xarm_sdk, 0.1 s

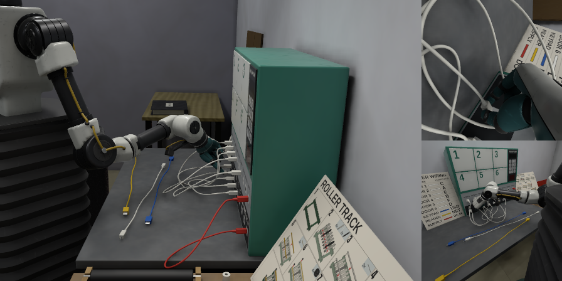R 496 -390 872, 34 -59 -73, 70 68 -22, 1, tips 14 35 125, 16 58 126, 7 45 64, -10 43 57, -22 42 51. Base. Camera -534 -1291 1386, 70 65 -28, 68 -73 2
arm.set_servo_cartesian([496.4, -390.3, 872.3, -163.5, 40.0, 145.0])
arm.set_gripper_position(12)
arm.move_thumb(14.5, 35.0, 124.7)
arm.move_index(15.7, 58.3, 125.9)
arm.move_middle(6.9, 44.5, 63.7)
arm.move_ring(-9.7, 42.7, 56.6)
arm.move_little(-21.8, 41.6, 51.2)
base.move(0.0, 0.0, 0.0)

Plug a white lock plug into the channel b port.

arm.set_servo_cartesian([503.6, -389.1, 872.6, -163.5, 40.0, 144.8])
arm.set_gripper_position(0)
arm.move_thumb(15.4, 43.0, 122.9)
arm.move_index(16.7, 50.3, 124.0)
arm.move_middle(6.9, 44.1, 65.1)
arm.move_ring(-9.7, 41.7, 57.6)
arm.move_little(-20.8, 40.6, 53.2)
